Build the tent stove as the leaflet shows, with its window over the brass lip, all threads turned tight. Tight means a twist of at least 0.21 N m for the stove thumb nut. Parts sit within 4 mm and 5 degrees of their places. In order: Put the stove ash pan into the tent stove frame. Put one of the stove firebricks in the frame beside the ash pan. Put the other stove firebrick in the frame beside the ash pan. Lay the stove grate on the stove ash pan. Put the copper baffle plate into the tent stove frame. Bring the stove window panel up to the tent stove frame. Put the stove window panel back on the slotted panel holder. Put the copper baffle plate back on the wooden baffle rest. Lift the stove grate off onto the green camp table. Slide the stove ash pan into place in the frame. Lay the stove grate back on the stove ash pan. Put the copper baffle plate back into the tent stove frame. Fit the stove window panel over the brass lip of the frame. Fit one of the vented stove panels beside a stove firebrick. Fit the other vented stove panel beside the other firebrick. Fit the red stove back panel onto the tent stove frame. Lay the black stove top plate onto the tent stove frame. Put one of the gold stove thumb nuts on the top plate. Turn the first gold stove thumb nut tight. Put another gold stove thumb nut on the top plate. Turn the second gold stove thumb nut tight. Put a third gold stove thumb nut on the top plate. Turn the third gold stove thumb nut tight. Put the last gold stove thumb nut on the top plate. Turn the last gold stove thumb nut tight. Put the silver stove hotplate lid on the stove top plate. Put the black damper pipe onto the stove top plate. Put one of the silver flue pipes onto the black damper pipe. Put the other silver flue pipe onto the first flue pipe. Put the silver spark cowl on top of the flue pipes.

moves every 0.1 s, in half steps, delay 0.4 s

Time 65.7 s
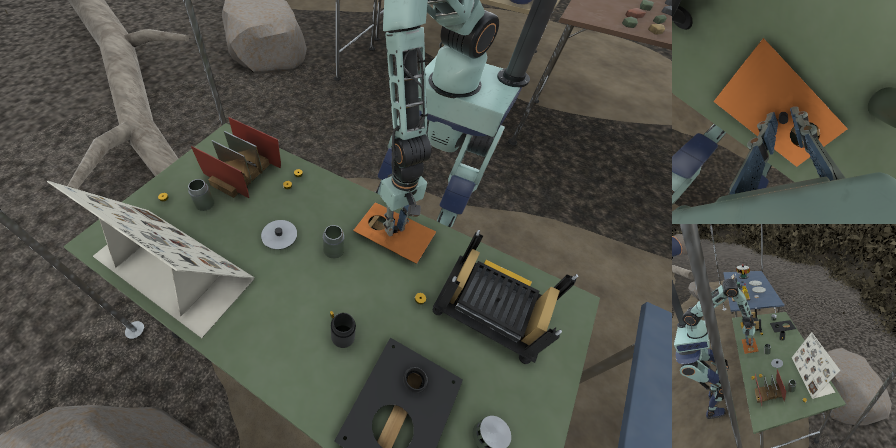C554 R542707398499600500411499455020e534560438

R504450497500504500500
R507428495500514500500
R512418486500528500500
R517414480500546500500e532454534
R522414475500562500500
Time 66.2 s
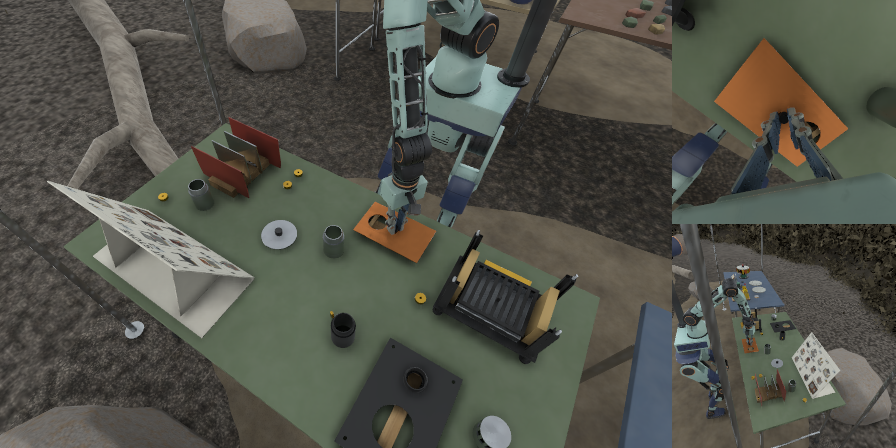C554 R542705398500600500411500455015e534558440

R523414474500572500500
R523420474500572500500
R523426474500572500500
R525434473500574500500
R529446470500574500500
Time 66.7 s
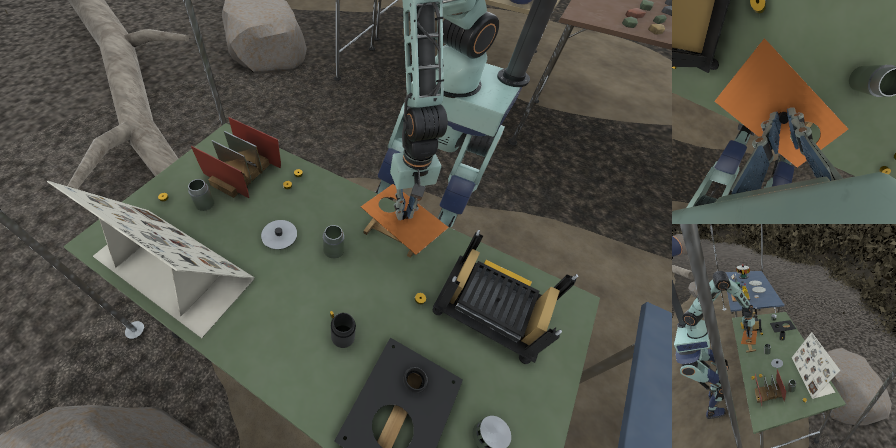C554 R546684394499600500401499487015e542546449

R532458465500574500500
R535468459500574500500
R540476453500574500500e524504476
R545486452500574500500
R546492450500574500500
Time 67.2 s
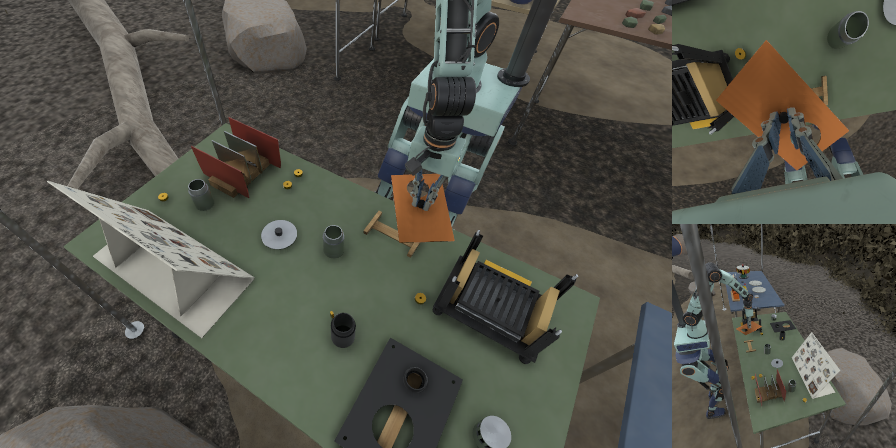C554 R553666387499600500416500554015e556537452

R547494448499574502500
R548492446499576502500
R551492445497574501500
R551494445498574499500
R553492442498576499500
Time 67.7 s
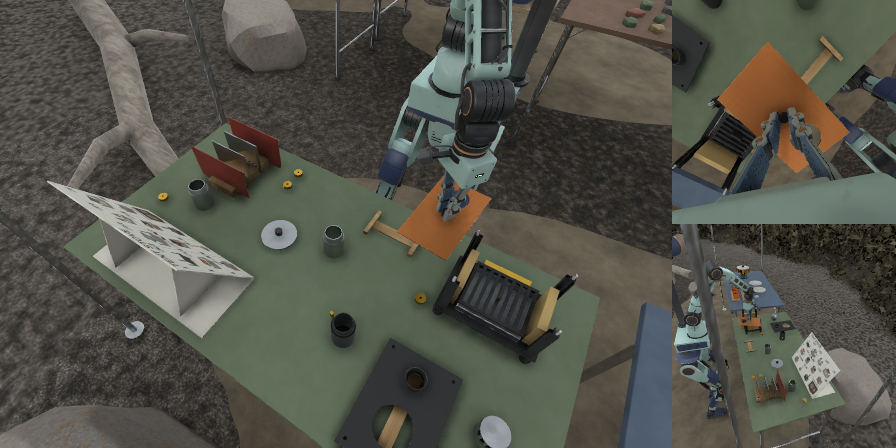C554 R564661375500600500470500595015e564538445

R556492439500574500500
R557492437499572502500e535530455
R558494436499570502500
R557496437498564499500
R550506447498552499500
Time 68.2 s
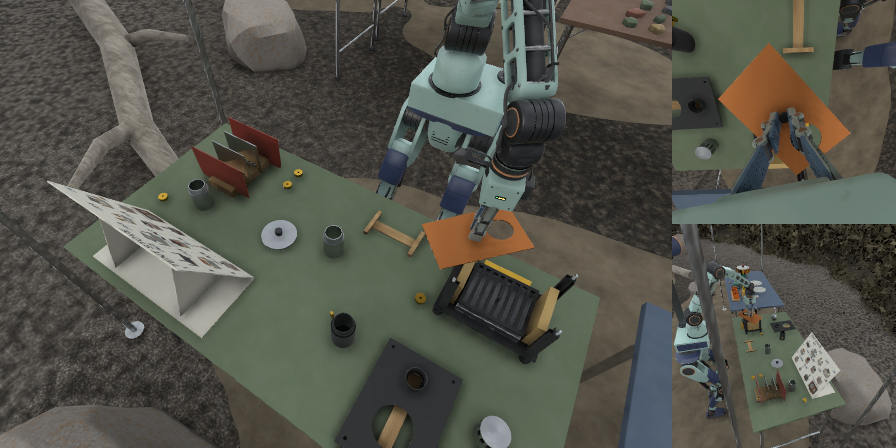C554 R578659360500600500540500592015e574543434

R536526460497534501500
R521538477499518502500
R507536490
R501522498
hold
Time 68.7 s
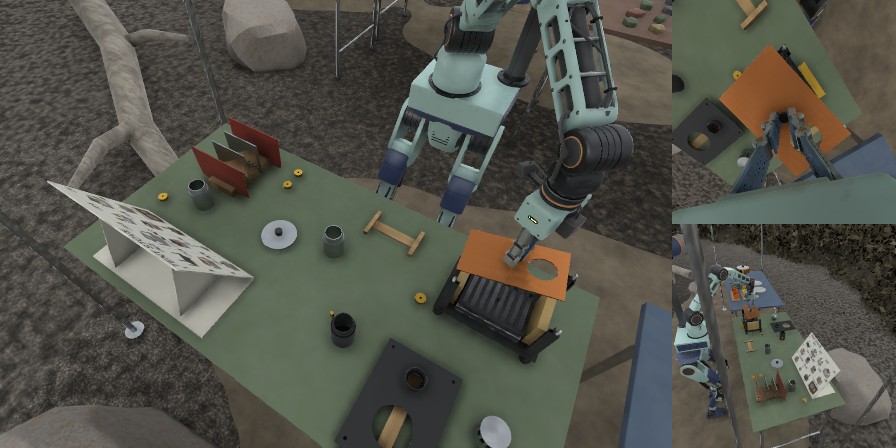C554 R594659343500600500585500553015e584552422

R499498502
hold
hold
hold
hold
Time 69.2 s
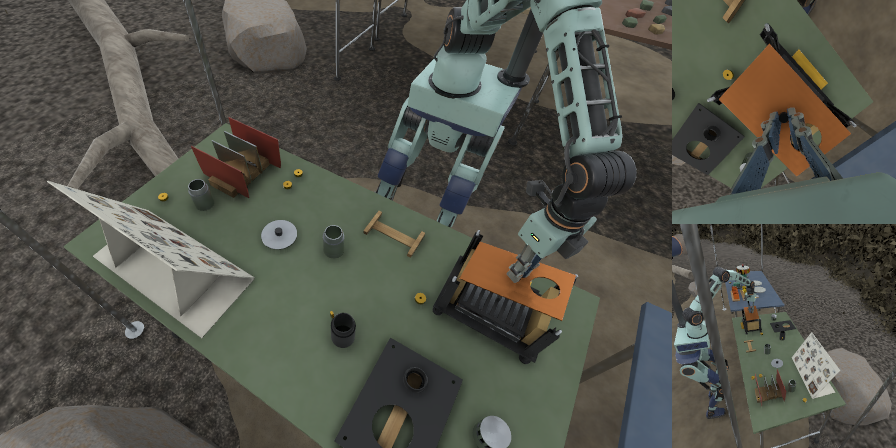C554 R596667340499600500589501546015e586557418

hold
R503502499520498510500
R505506498535496520500
R509516496527496518500
R504518500
R496516503
R497518501
R500522500
R501520503
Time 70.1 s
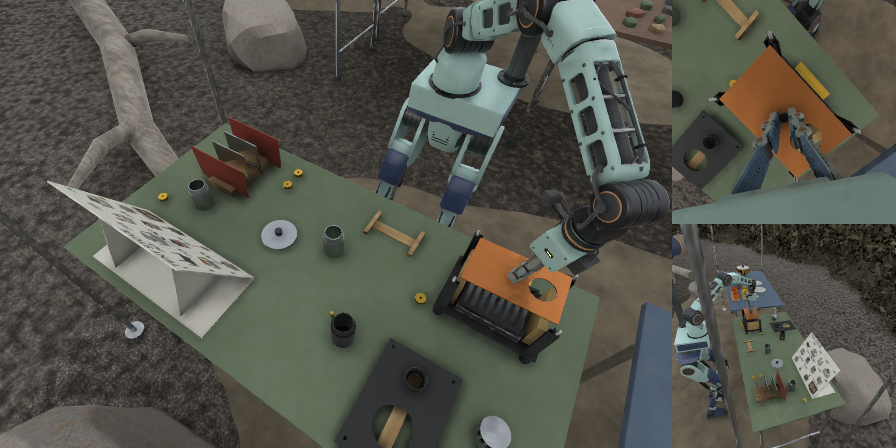C554 R598669339489598516588502548015e592569409

R502520501
R500520500
R500520500
R500514500
R500508500
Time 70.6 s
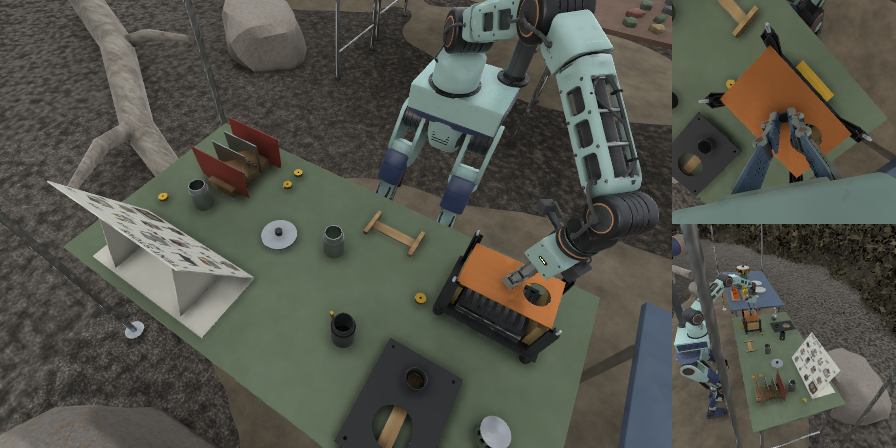C554 R597676340489598516588502548015e593571408

hold
hold
R500504500500500500514
hold
hold
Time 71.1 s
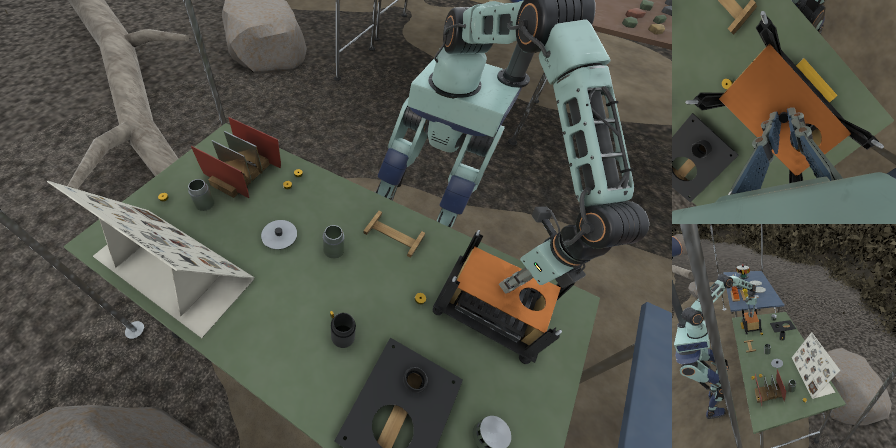C554 R597680340489598516588502548015e593573407

hold
hold
hold
R502492501
R502474501
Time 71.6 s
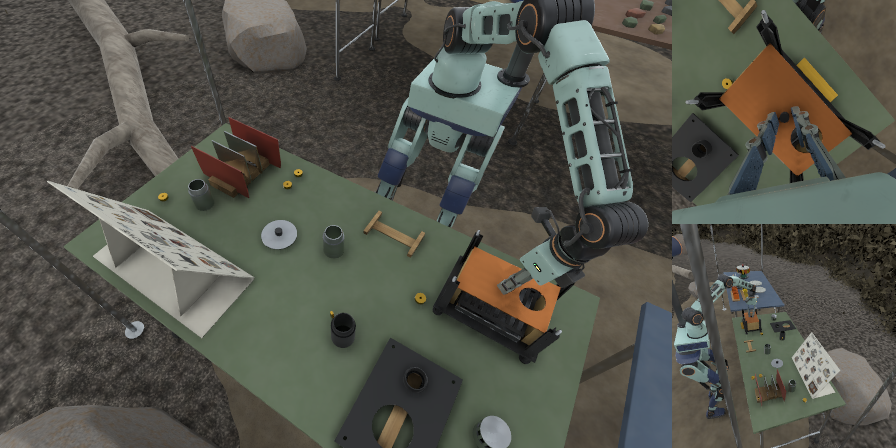C554 R597680340489598516588502548029e593574407

R495452504
R485434512e484458523
R464438531500498500500
R436464554499496497500
R414486575499494497500
R405498583499494497500
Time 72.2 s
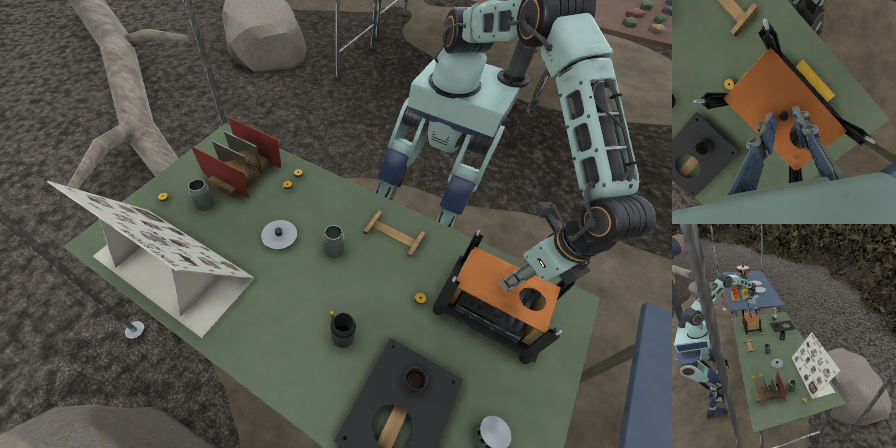C554 R597675340489598516588502548029e593571408

R401502586499494497500
R401502586499492497500
R401502586499492497500e453458556
R400502588499492497500e451464556
R400502588499490497500
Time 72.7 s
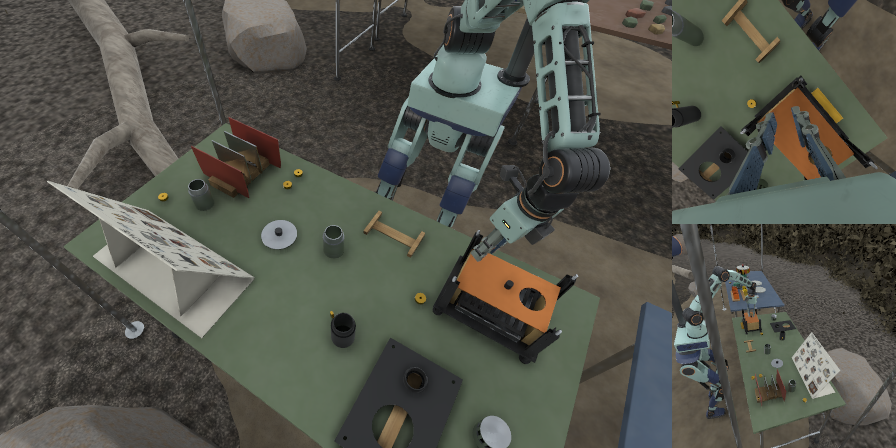C554 R579666355490598514586502551029e583553421

R401502586499490497500
R399502585499490497500
R399502585497490496500
R402502584497490496500
R402502584499490497500
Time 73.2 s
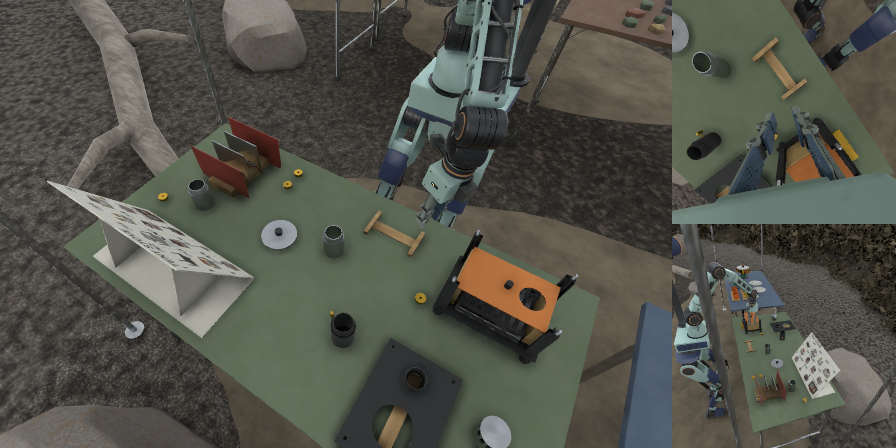C554 R552667379492599512581500558029e570542436

R399504585499490497500
R402504584497490496500
R402502584496490498500e456500545
R401502586496490498500
R402504584496490498500
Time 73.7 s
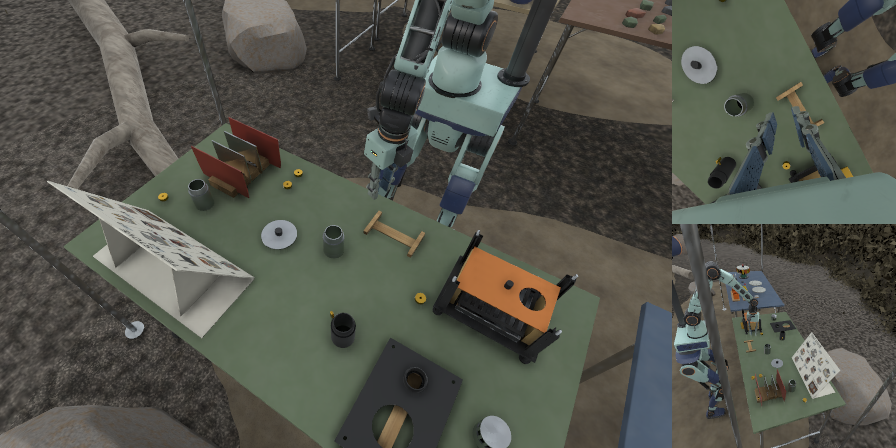C554 R524668402494599509576499565029e561537450

R399504585498490499500
R399502585498490499500
R399502585496490498500
R399504585496490498500
R399504585498490499500e443530545
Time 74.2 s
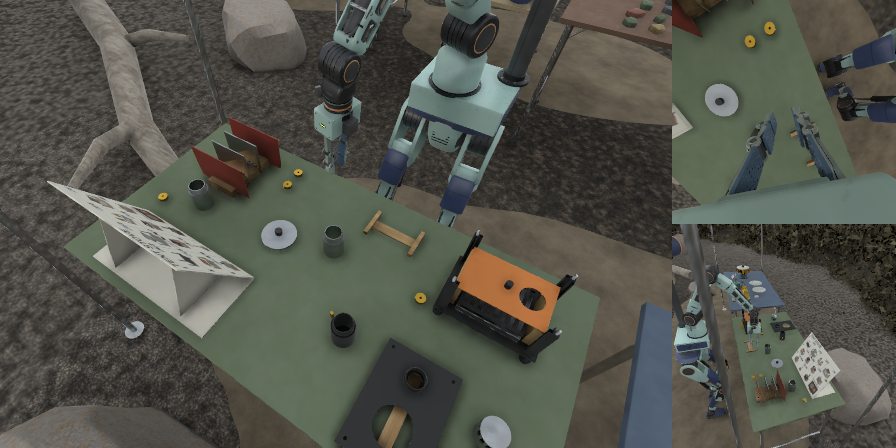C554 R498669425497600505569499572029e548537461

R400504583498490499500
R399502585498492499500
R401504586497492501500
R402504584497492501500
R412504574497494501500
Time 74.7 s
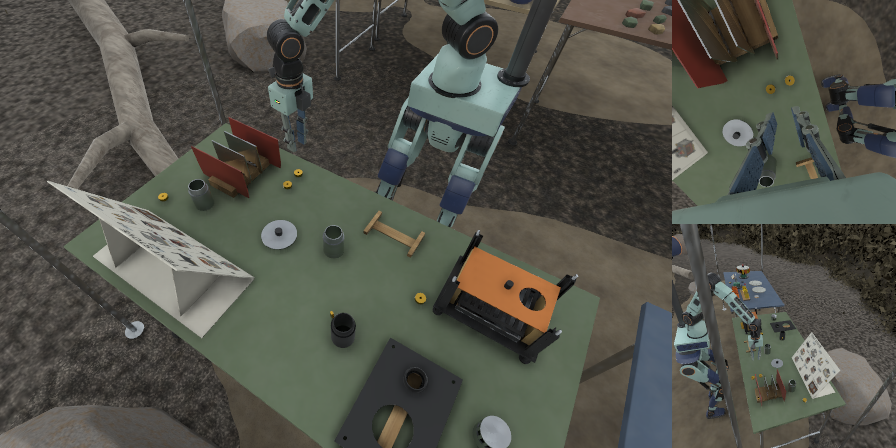C554 R470670448499600503562499578029e534544471

R424502564497496501500
R443502549
R460502533500498500500
R477500518
hold
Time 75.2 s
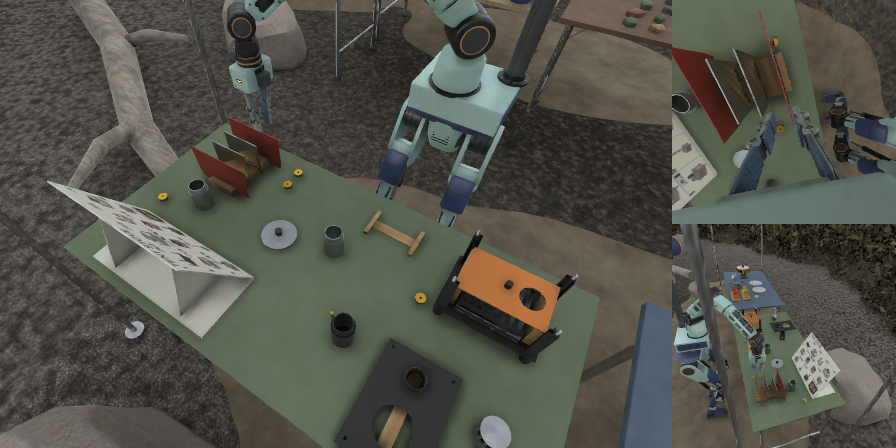C554 R444670471500600500556500583029e518556483

R500500500501500503500
hold
hold
hold
hold
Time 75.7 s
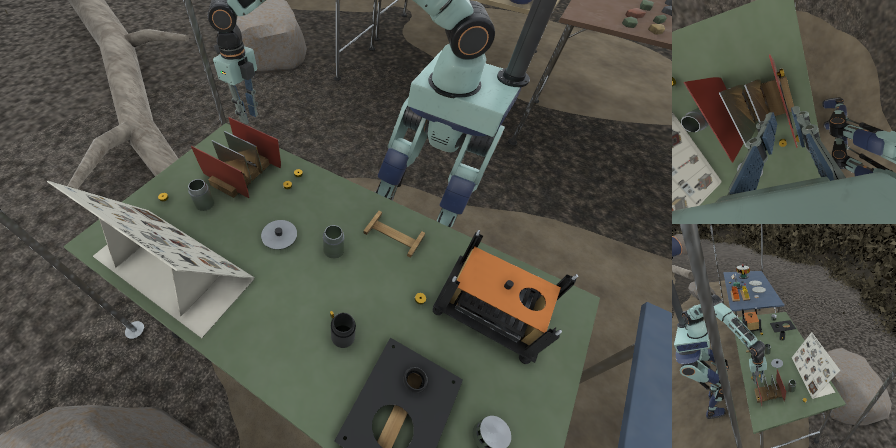C554 R434671479501600500555500584029e513563486

hold
R498500499
hold
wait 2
R500514500500498500500
R499532502
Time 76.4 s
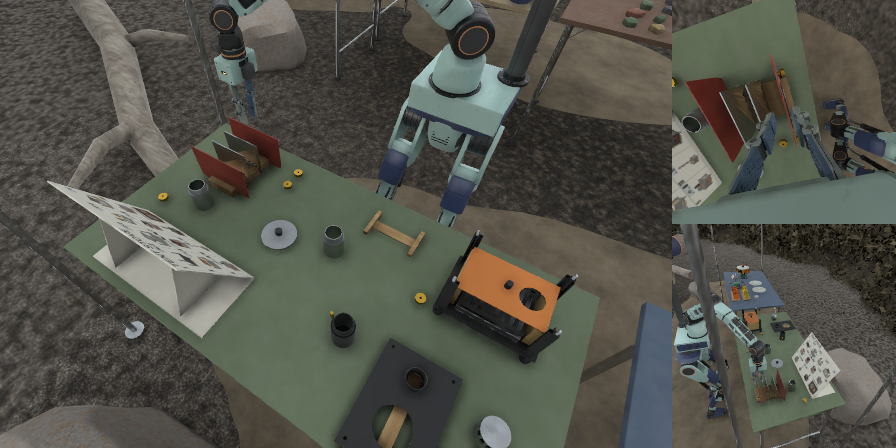C554 R434671479500600500555500584029e513563486

R499548502e485522508
R500554500
R500548500
R500536500
R500518500
R500504500
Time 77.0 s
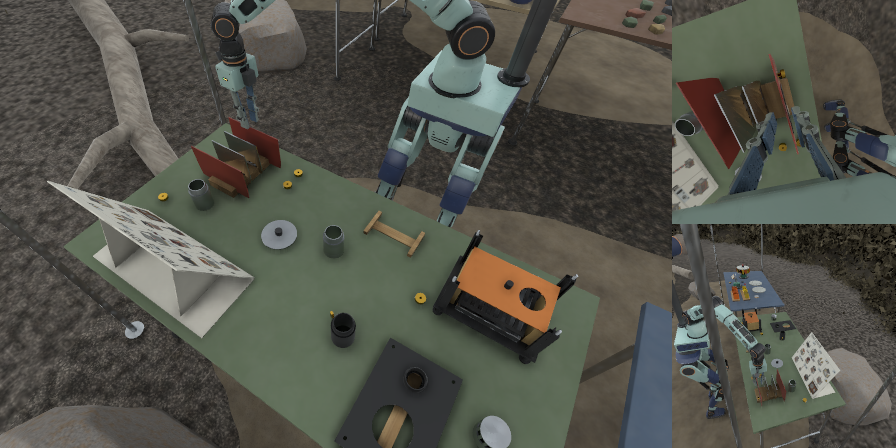C554 R434677479500600500554500584029e511566487

hold
hold
R500500500500500500471
hold
hold
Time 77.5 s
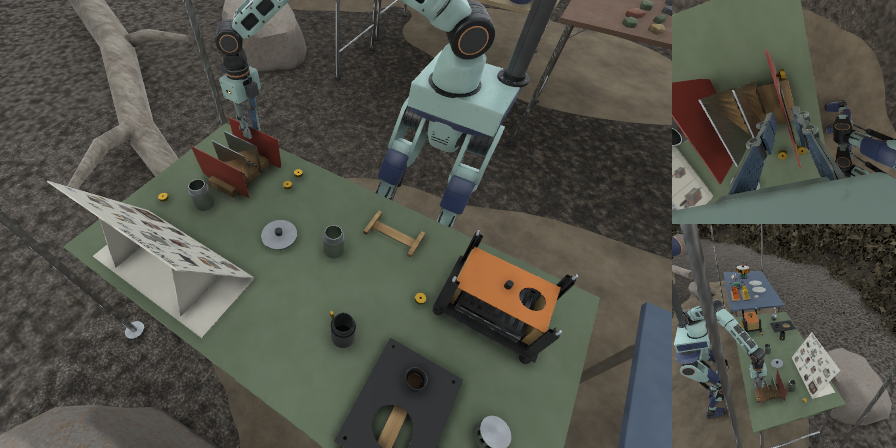C554 R434685479500600500554500584029e509569487

hold
hold
hold
R500496500
R500482500
R500462500
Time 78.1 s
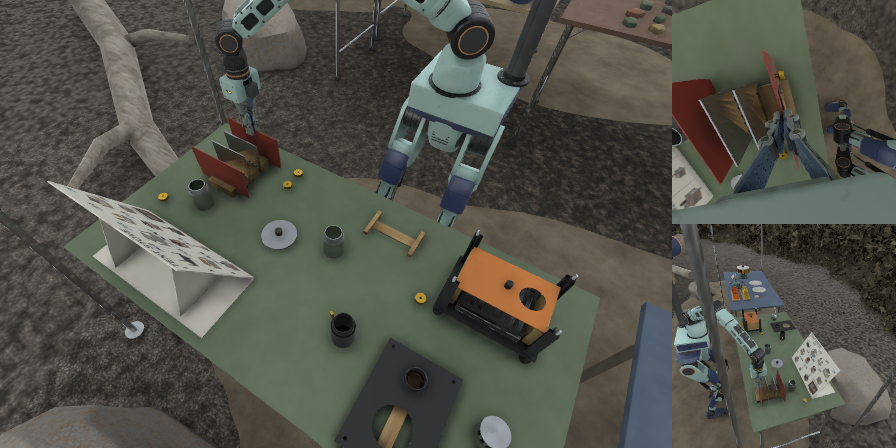C554 R434685479500600500554500584002e509569487

R501436498
R511420492
R534422475
R562440455
R587456437
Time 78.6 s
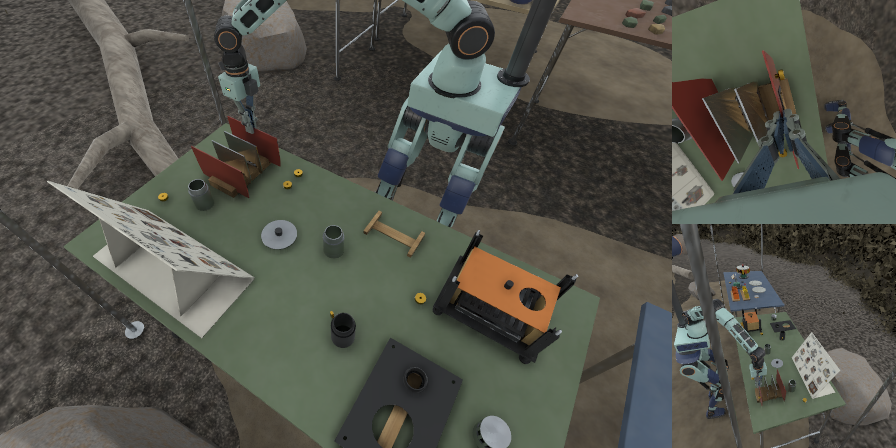C554 R434680479500600500554500584002e511566487

R600466430
R604470426e566442478
R604472426e567450480
R604472426e567454479
R604472426e567458479
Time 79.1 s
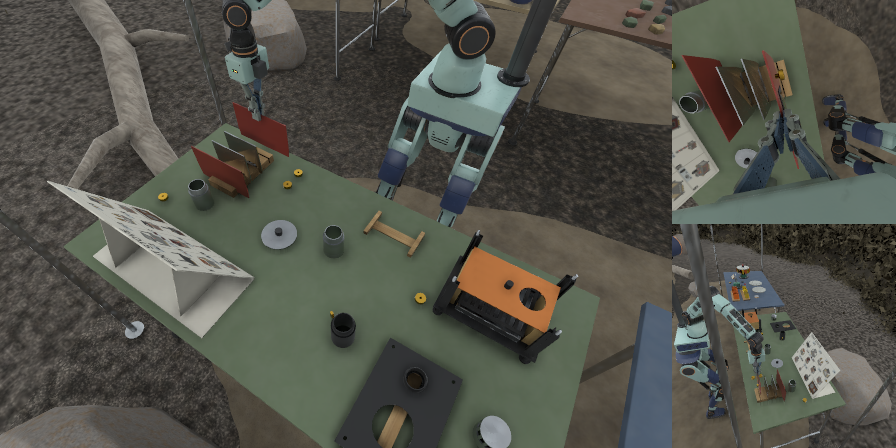C554 R446665470499600500554501584002e522552483

R604472426501498498500e567464480
R604472426
R604470426
R605470424
R604472426
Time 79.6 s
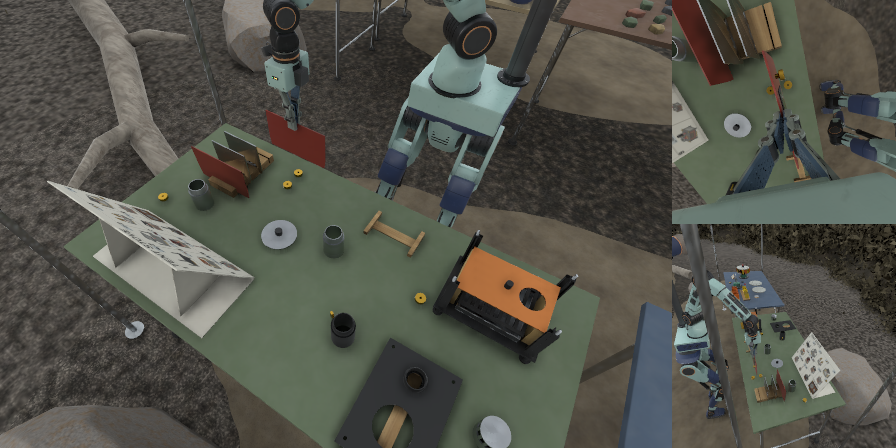C554 R474658450499600500554501584002e542537477

R604472426501500498500
R604472426
R604472426
R604472426
R601472426
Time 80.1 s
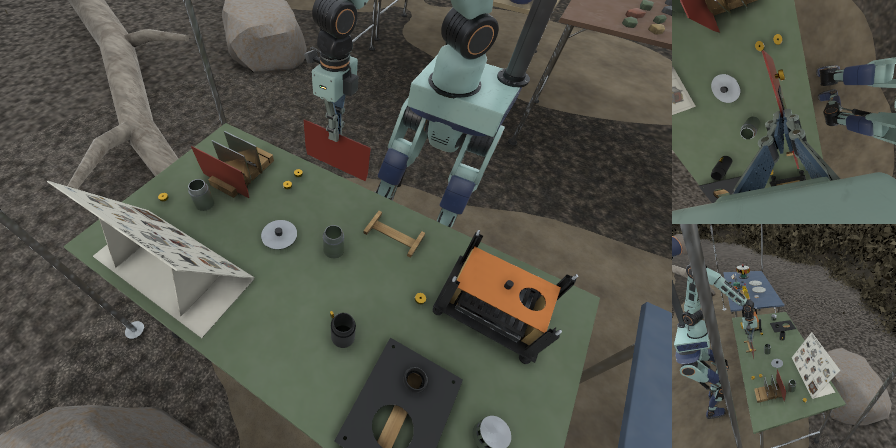C554 R503651430499600500554501584002e560530473

R602472425
R605472424
R602472425
R602474425
R603476423
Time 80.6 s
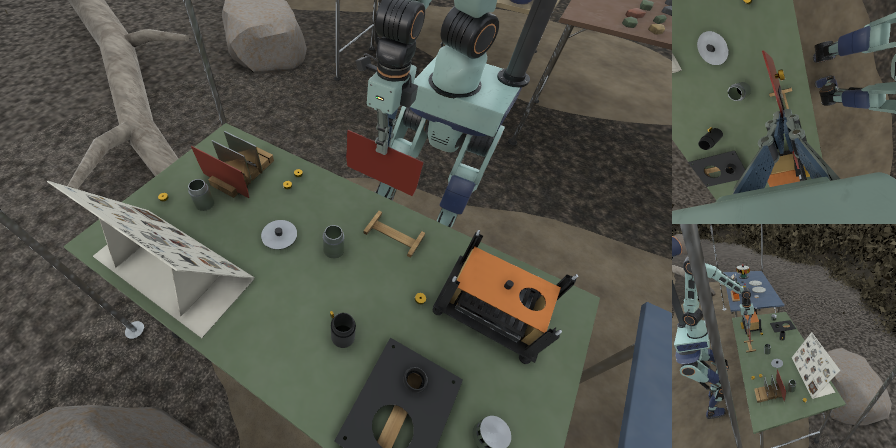C554 R531644410499600500554500584002e572527472

R602480425e490510459
R604482426
R602486425499500497500
R606488422
R606490422
